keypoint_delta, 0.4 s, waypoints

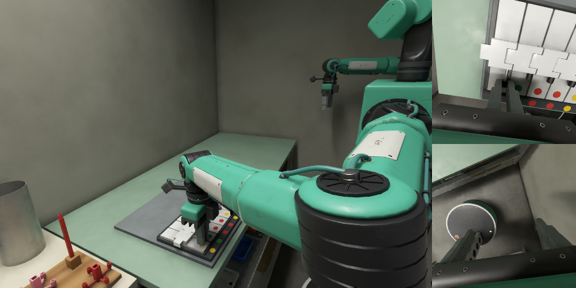R 591 198 1212, 0 100 0, 61 0 79, 110. L -51 422 497, 0 100 0, 46 0 89, 9. Base. Camera 465, -1 30 95, 100 4 0

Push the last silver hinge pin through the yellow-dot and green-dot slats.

R500500500 L482500510495500493503500509 B500500500
